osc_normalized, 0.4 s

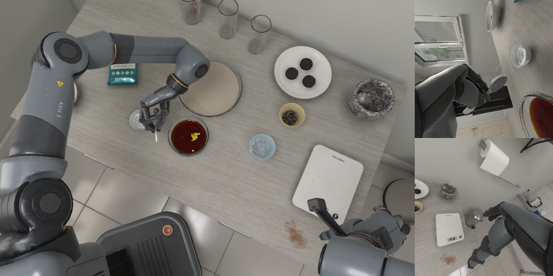R 619 3 406, 0 0 -100, 100 0 0, 96, tips 17 -13 122, 29 106 123, 6 107 125, -18 107 121. L 290 407 144, -32 -73 -61, 94 -32 -12, 0, tips 17 -40 124, 24 -55 124, 6 -54 123, -14 -43 57. Camera 364 108 1053, 6 23 -97, 95 -32 -1

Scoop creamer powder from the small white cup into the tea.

[0.000, -0.001, 0.000, 0.000, 0.000, 0.000, -1.00, 0.000, 0.000, 0.000, 0.000, 0.000, 0.000, 0.000, 0.000, 0.000, 0.000, 0.000, 0.000, -0.350, 0.280, -0.057, -0.296, -0.183, -0.183, 1.00, 0.000, 0.000, 0.000, 0.000, 0.000, 0.000, 0.000, 0.000, 0.000, 0.000, 0.000, 0.000]
